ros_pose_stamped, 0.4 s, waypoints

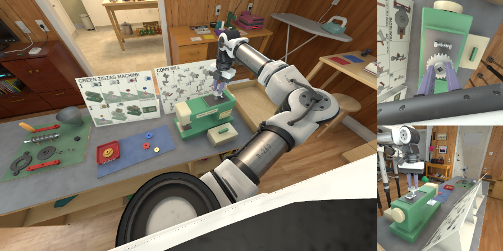R 718 -322 259, 0 1 -100, -87 -49 -1, 21. Base. Camera 241 -21 671, 57 -17 -80, -29 -96 0
pose: {position: {x: 0.7183, y: -0.3223, z: 0.2589}, orientation: {x: -0.862, y: 0.506, z: 0.000, w: 0.004}}
gripper: {position: 0.0213}
base: {forward: 0.0000, left: 0.0000, turn_left: 0.000}

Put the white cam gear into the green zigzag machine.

pose: {position: {x: 0.7182, y: -0.3228, z: 0.2342}, orientation: {x: -0.864, y: 0.503, z: -0.003, w: 0.002}}
gripper: {position: 0.0003}
